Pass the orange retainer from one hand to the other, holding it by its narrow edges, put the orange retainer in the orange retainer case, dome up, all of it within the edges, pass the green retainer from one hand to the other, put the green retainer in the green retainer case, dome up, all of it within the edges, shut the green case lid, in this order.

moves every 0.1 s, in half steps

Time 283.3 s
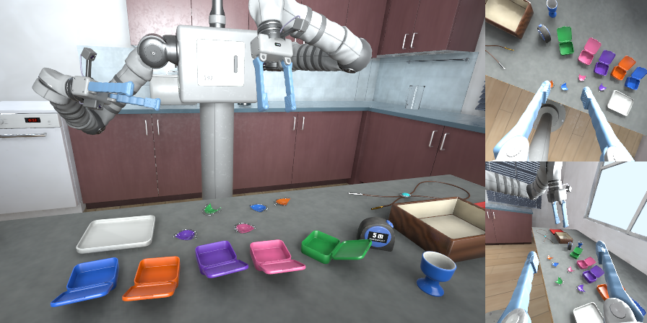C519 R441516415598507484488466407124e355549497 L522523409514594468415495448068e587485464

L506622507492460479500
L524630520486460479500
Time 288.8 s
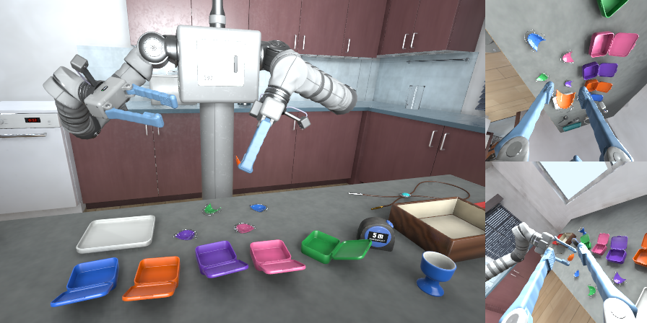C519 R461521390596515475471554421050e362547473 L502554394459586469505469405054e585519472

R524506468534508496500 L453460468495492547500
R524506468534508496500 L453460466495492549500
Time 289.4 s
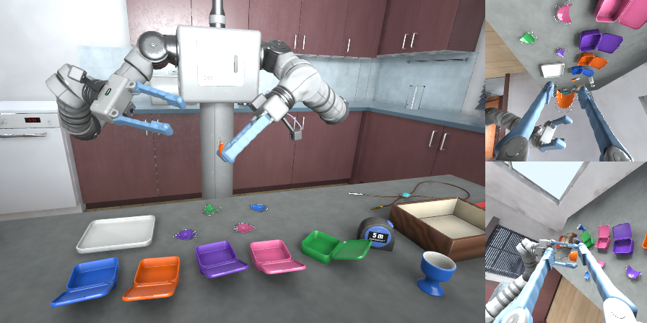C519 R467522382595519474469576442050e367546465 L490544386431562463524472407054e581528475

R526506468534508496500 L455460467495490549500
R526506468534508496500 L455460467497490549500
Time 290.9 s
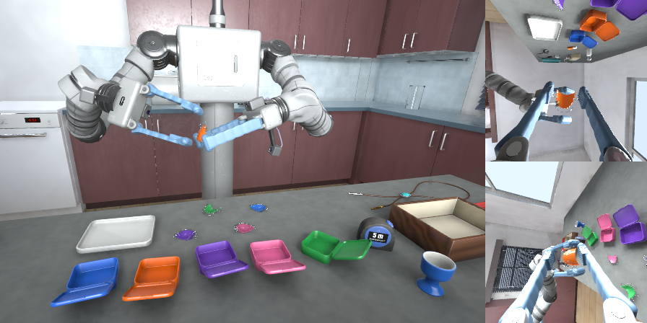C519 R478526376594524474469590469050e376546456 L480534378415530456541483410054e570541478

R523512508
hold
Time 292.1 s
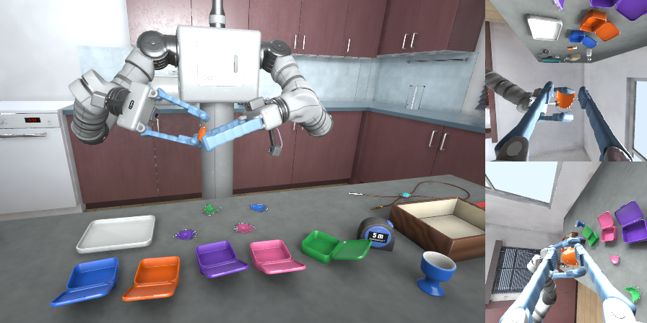C519 R481528377593523473469590469038e377547457 L480534378415530456541483410054e570541478

hold
hold
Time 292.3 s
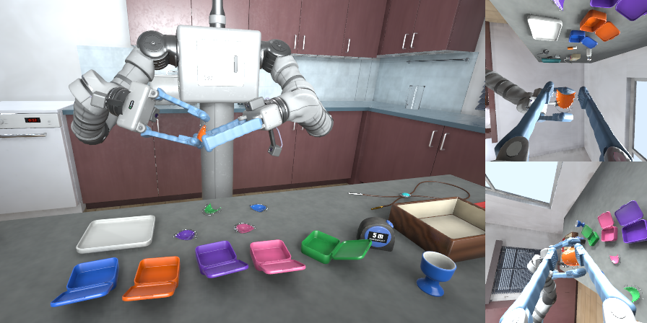C519 R481528377593523473469590469037e377548457 L480534378415530456541483410054e570541478

hold
hold
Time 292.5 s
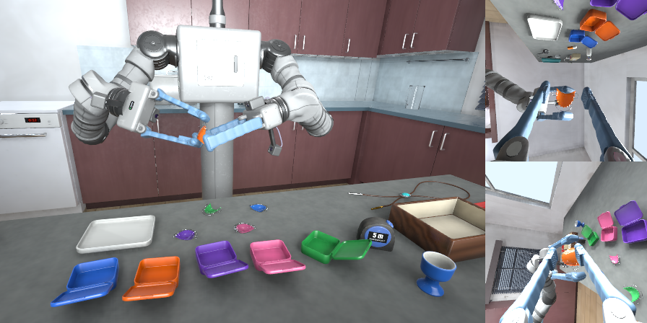C519 R481528377593523473469590469037e377548457 L480534378415530456541483410070e570541478

hold
R493496498 L509506504
R482490495e496500501 L524512510
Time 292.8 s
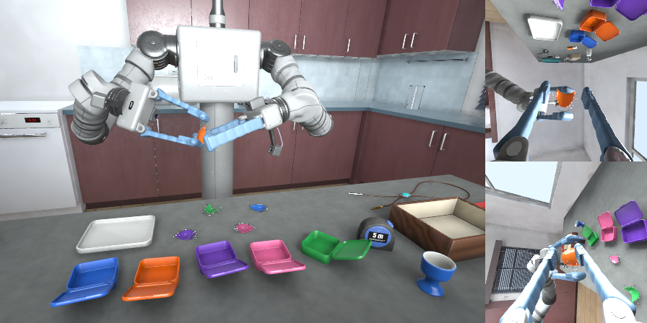C519 R480528377593523473469590469037e377548457 L480535378415530456541483410070e570541478

R475500484495500505500 L549510519
R476522474488500516500 L574500533
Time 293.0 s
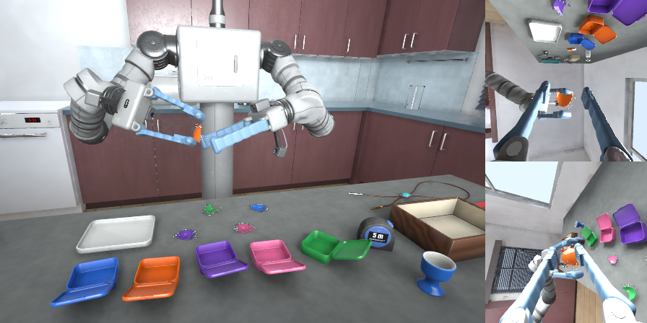C519 R479527376593524473468589468037e376547457 L483535379415530456541483410070e572541480

R481546462481500526500 L589486543
R482562453475502536500 L599478549
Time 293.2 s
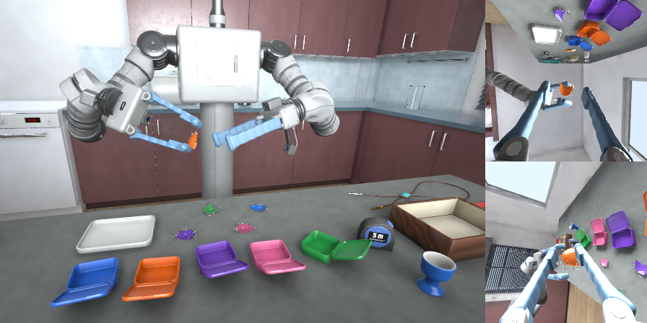C519 R477532372591530471461584463037e375546456 L492534383416530455541483411070e578541484

R482570451472502539500 L583480543
R481572447470502542500 L554488528
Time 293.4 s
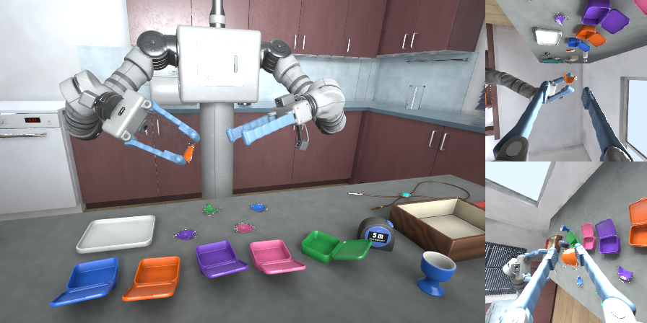C519 R475537368587537468451576456037e374543454 L499533387416530455541483411070e584541488

R481572447472502541500
R481572447472502541500
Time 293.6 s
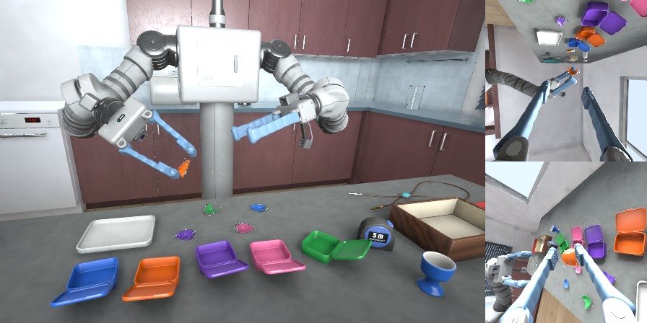C519 R474543364582544465443566451037e374541452 L501532388415530456541483410070e586540490

R481572447472502541500
R479572448470500542500
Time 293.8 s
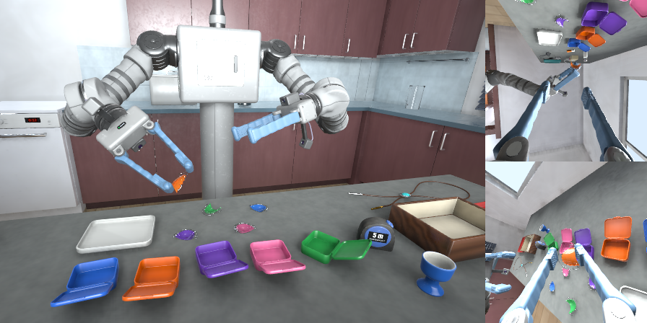C519 R472549359577551461436555446037e374539450 L501532388415530456541483410070e586540490

R479570448470500542500
R479570448470500542500
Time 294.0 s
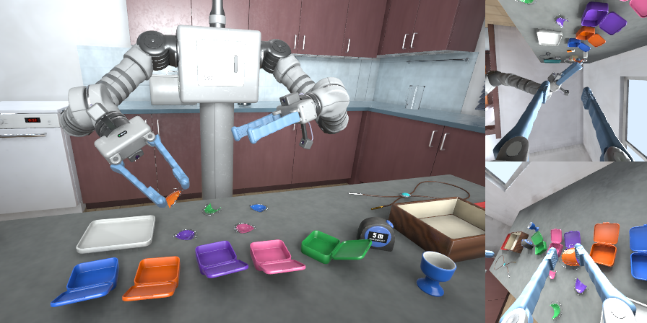C519 R471554356572555458432545442037e374538448 L501532388415530456541483410070e586540490

R481570447472502541500
R481574447472502541500
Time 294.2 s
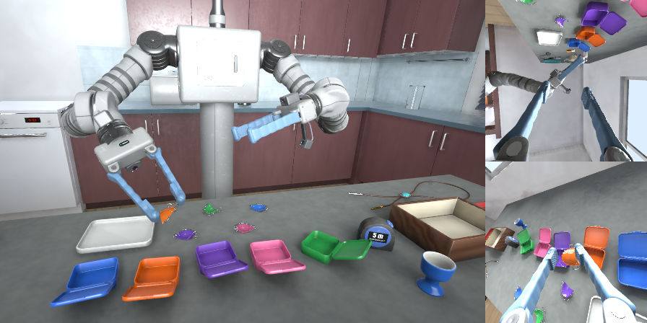C519 R469561351564560452426529439037e375537447 L501532388415530456541483410070e586540490

R482576451472502539500
R483584457473502537500
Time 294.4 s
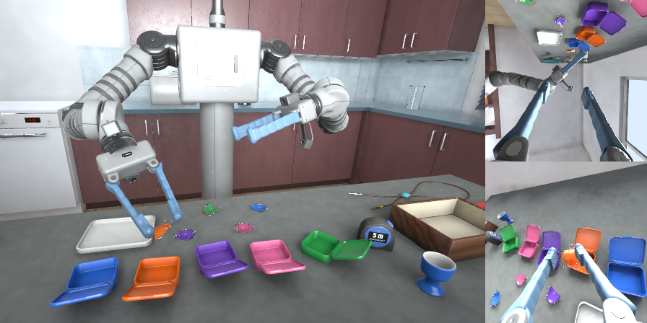C519 R467567347557563447424515437037e377537446 L501532388415530456541483410070e586540490

R487582468478502531500
R493572481485502521500
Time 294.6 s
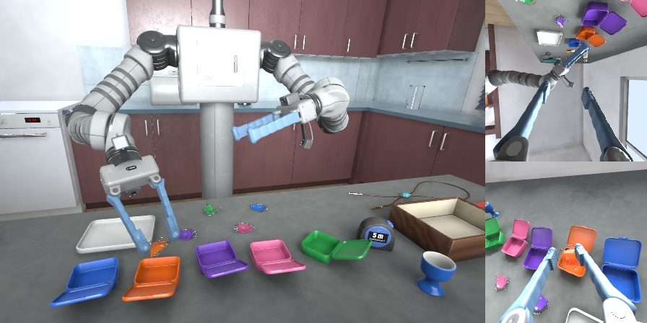C519 R466574344551564442423505437037e379539446 L501532388415530456541483410070e586540490

R495552491491502513500
R499530498
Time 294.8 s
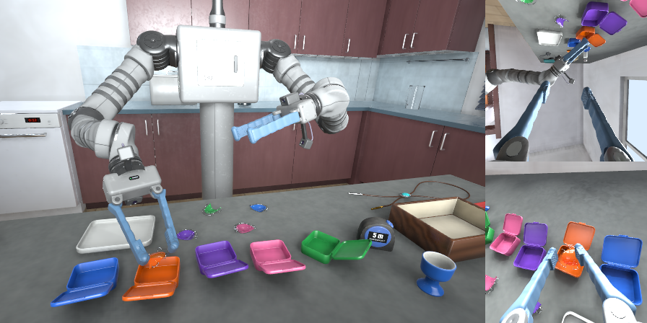C519 R466578343549564441422501437037e381540446 L501532388415530456541483410070e586540490

R500514500499500502500
hold
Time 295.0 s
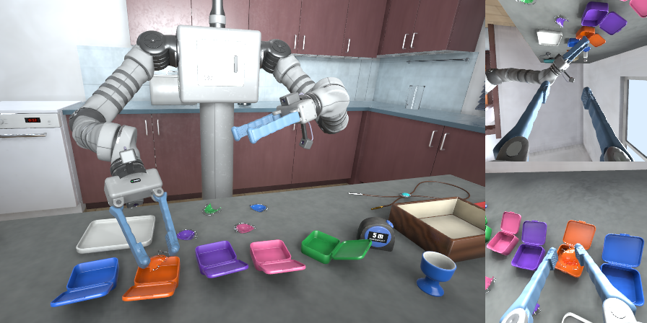C519 R466579343548564440422500437037e381541446 L501532388415530456541483410070e586540490

hold
hold
R500510500
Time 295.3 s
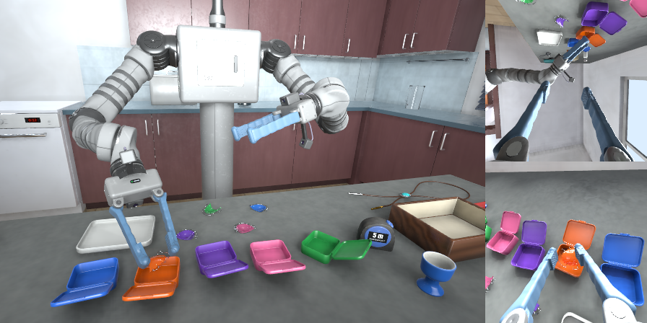C519 R466580343548564441422500437037e381541446 L501532388415530456541483410070e586540490

R500520500
R499530502
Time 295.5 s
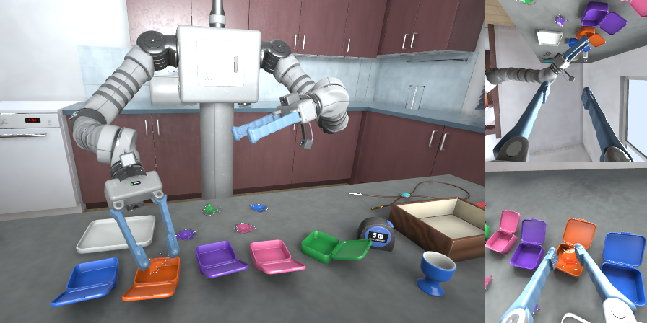C519 R466581343548564441422500437037e382541447 L501532388415530456541483410070e586540490

R498532501
R498524501
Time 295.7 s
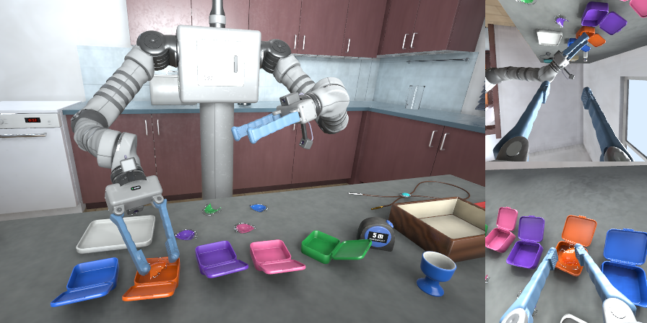C519 R466583343548564441422500437037e382542447 L501532388415530456541483410070e586540490

hold
hold
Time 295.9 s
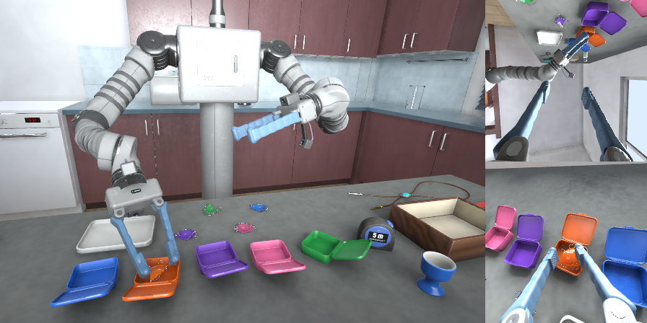C519 R466585343548564440422500437037e382543448 L501532388415530456541483410070e586540490

hold
R500500500500500500510
R500500500500500500503
hold
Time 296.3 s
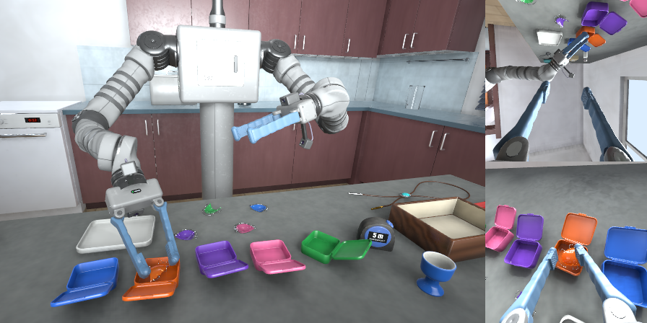C519 R466585343548564441422500437037e382543448 L501532388415530456541483410070e586540490

hold
hold
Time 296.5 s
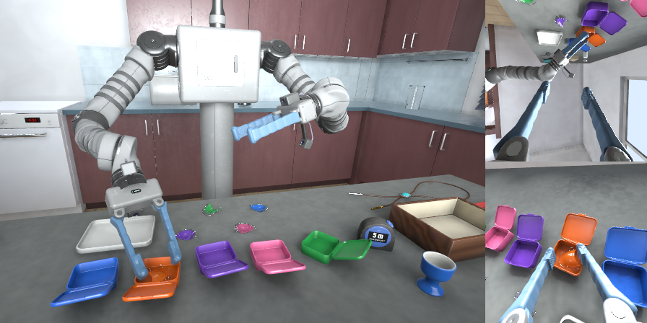C519 R466585343548564440422500437046e382543448 L501532388415530456541483410070e586540490

hold
hold
hold
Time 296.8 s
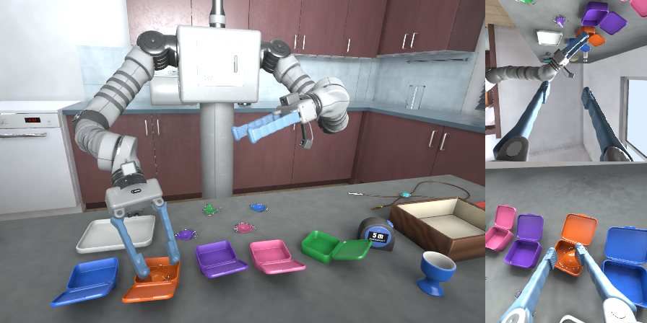C519 R466585343548564441422500437040e382543448 L501532388415530456541483410070e586540490

R500484500
R500464500
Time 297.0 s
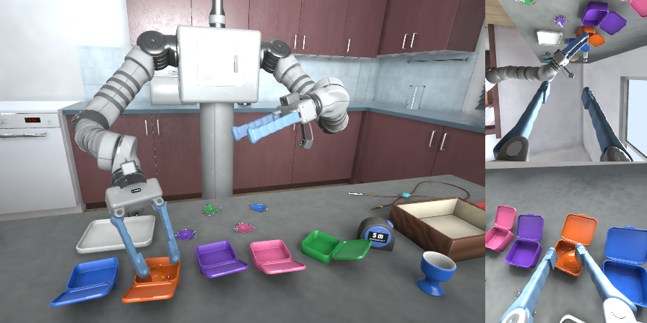C519 R466584343548564441422500437040e382542448 L501532388415530456541483410070e586540490

R500432500
R501412504500496500528
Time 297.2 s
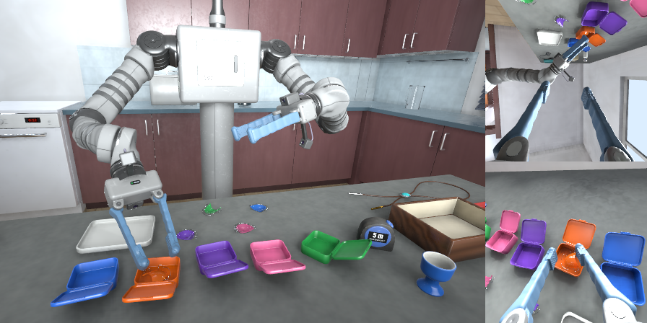C519 R466579344548564440422500437040e381541447 L501532388415530456541483410070e586540490

R505412517500486500500
R512432534500472500500e470466490
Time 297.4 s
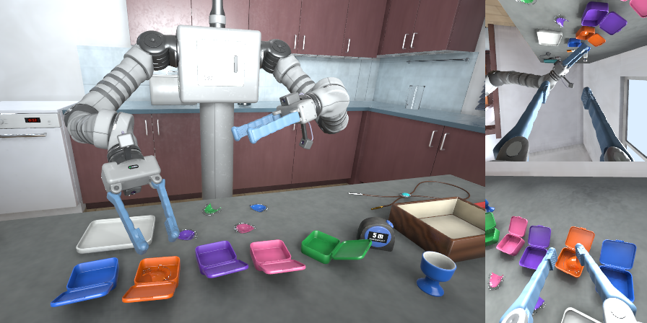C519 R466571345550564442425500434043e379538445 L501532388415530456541483410070e586540490

R516462548500460500500
R519486553500454500500
